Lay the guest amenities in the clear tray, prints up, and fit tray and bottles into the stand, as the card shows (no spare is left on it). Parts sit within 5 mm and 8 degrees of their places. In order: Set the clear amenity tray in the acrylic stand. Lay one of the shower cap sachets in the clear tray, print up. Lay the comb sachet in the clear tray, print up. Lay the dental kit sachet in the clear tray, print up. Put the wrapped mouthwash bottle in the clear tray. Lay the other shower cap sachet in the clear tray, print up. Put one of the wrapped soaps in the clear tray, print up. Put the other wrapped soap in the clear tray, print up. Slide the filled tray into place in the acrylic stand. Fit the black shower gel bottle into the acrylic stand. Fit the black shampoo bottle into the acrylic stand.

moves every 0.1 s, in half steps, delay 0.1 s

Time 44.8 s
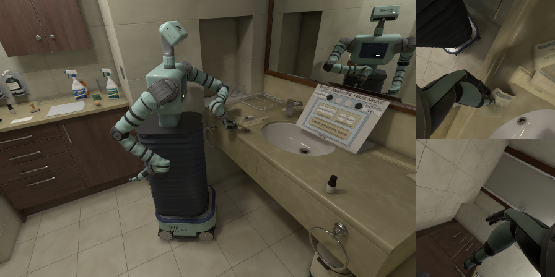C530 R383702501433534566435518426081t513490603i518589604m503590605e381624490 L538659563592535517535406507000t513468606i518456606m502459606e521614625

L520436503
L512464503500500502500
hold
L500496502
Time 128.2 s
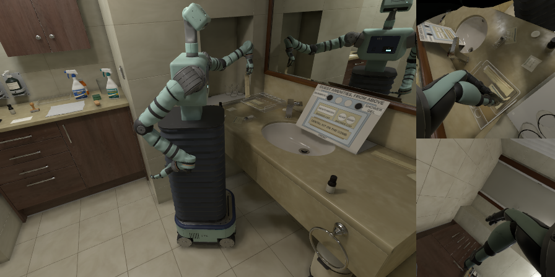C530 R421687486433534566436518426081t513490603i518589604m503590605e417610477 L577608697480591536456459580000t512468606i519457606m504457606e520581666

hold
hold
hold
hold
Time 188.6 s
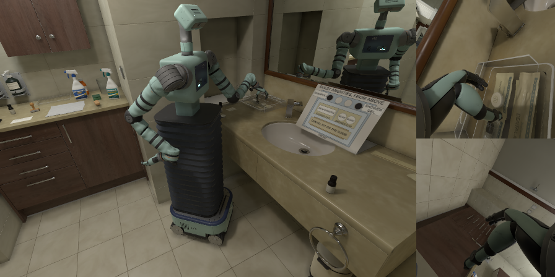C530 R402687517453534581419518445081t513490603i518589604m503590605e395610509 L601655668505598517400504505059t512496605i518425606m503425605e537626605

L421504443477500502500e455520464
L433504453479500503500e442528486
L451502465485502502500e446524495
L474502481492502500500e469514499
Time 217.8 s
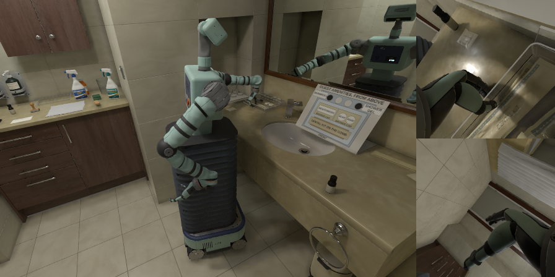C530 R448702458418534547457518412081t513490603i518589604m503590605e449624447 L590669675542589518581454537018t513476604i518446605m503446605e527604645

L493482496
L493460496
L497434497
L502426499
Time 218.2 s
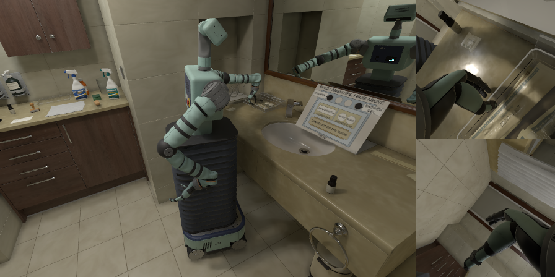C530 R448702458418534547457518412081t513490603i518589604m503590605e449624447 L589663674542589519581454537018t513476604i518446605m503446605e525603647

L506432501
L504454501
L502480499
hold
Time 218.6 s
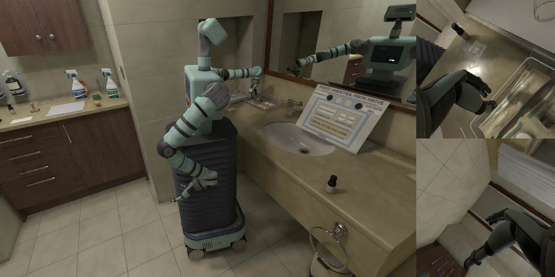C530 R448702458418534547457518412081t513490603i518589604m503590605e449624447 L589651675542589518581454537018t513476604i518446605m503446605e524597650

hold
hold
L499496496
L503502488500494498500
L507514473500482492500
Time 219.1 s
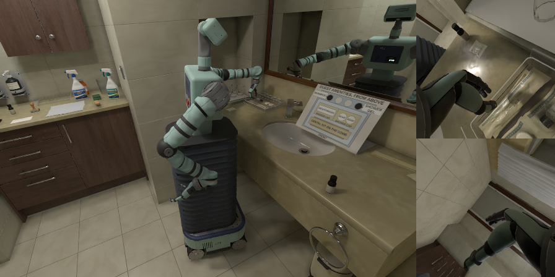C530 R448702458418534547457518412081t513490603i518589604m503590605e449624447 L590651674542589519581454538018t513476604i518446605m503446605e524597650

L512524451500466484500e473540500
L512526435496448476500e462562497
L509520424489432468500e446570495
L500504424481416460500e430574491
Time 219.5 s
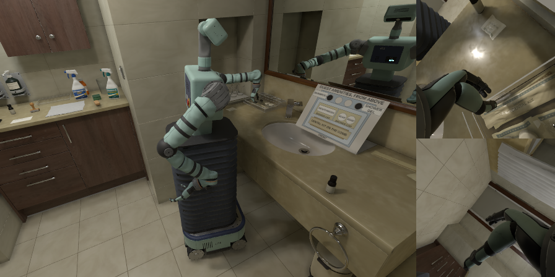C530 R448702458418534547457518412081t513490603i518589604m503590605e449624447 L592657663546583531557445561018t513476604i518446605m503446605e519605649

L488482433472404456500e415574487
L473460450464400454500e405570483
L461442468459402451500e400562479
L452428484456408452500e399550477
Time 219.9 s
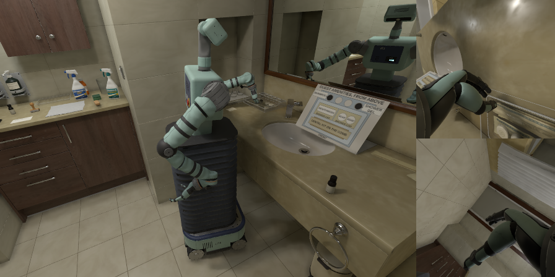C530 R448702458418534547457518412081t513490603i518589604m503590605e449624447 L588652651544577547482456588018t513476604i518446605m503446605e501621647

L450426496460422455500
L454432503466438461500
L464448503476458471500e446514485
L481468501487478484500e468504494
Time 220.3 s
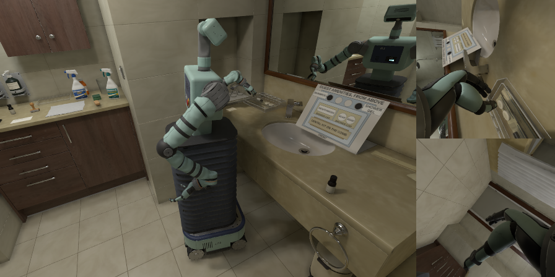C530 R447702458418534547457518412081t513490603i518589604m503590605e448624447 L578637650541577549429494570018t513476604i518446605m503446605e481629642

L494488499495492495500
hold
hold
hold
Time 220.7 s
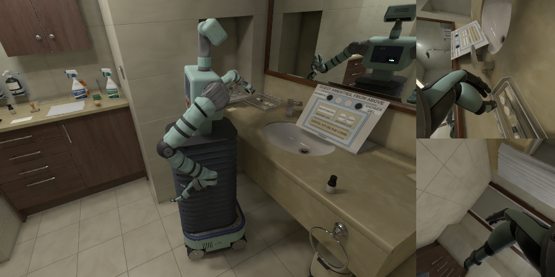C530 R447702458418534547457518412081t513490603i518589604m503590605e448624447 L576634650542577548424500565018t513476604i518446605m503446605e477630641

hold
B498500502
B496499505
B494499508
L499494498 B492499510
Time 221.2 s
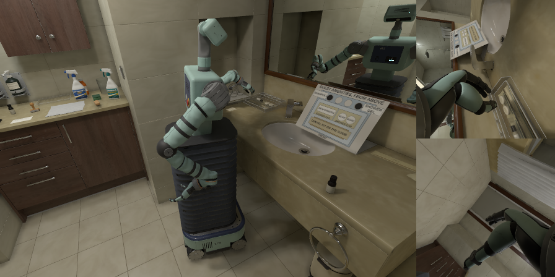C530 R447702458418534546458518411081t513490603i518589604m503590605e448624446 L575635651541577549424500565018t513476604i518446605m503446605e475630640

B491499511
B492499511
B493499509
B495500506
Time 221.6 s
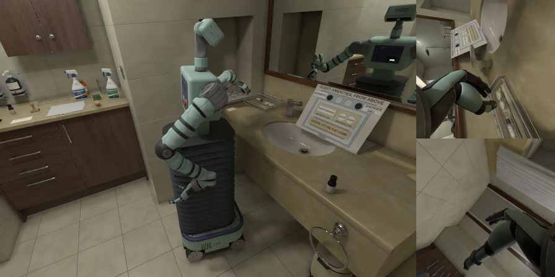C530 R446702455417534543460518410081t513490603i518589604m503590605e447624444 L567634652540577550422500562018t513476604i518446605m503446605e468630639

hold
hold
hold
hold
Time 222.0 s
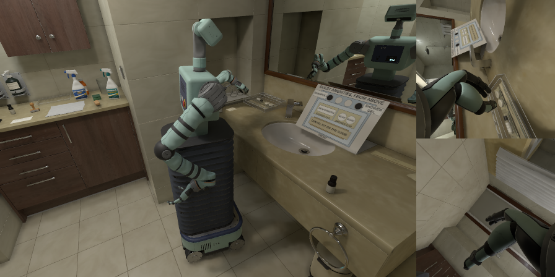C530 R445702454416534543461518410081t513490603i518589604m503590605e447624443 L564634653539577550421500561018t513476604i518446605m503446605e466630638

hold
hold
hold
hold
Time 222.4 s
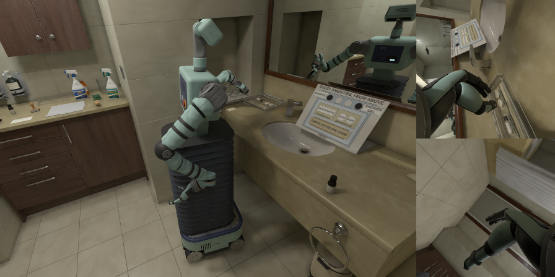C530 R445702454416534543461518410081t513490603i518589604m503590605e447624443 L564634653539577550421500561018t513476604i518446605m503446605e466630638

hold
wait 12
Le506510491
Le524534469
Le543552451
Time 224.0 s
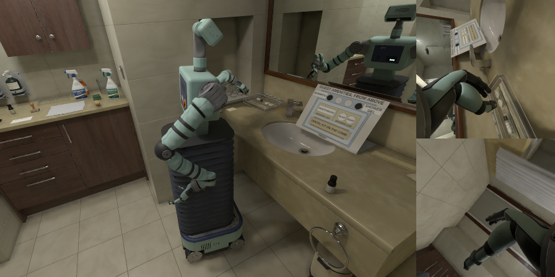C530 R445702454416534543461518410081t513490603i518589604m503590605e447624443 L564634653539577550421500561018t513476604i518446605m503446605e466631638

Le551554443
Le558548440
Le560540441
Le541522461
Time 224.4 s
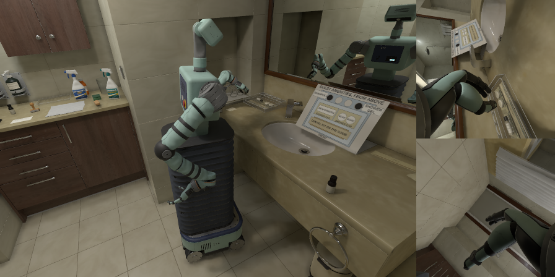C530 R445702454416534543461518410081t513490603i518589604m503590605e447624443 L564634653540577550421501562018t513476604i518446605m503446605e477642626

hold
hold
hold
B495499506
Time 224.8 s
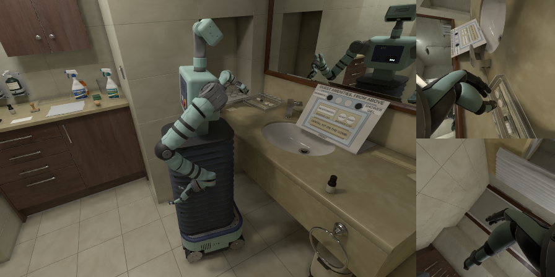C530 R445702454416534543461518410081t513490603i518589604m503590605e447624443 L564634653539577550421500561018t513476604i518446605m503446605e482645621

B483498521
B469495538
B460493550
B457493554
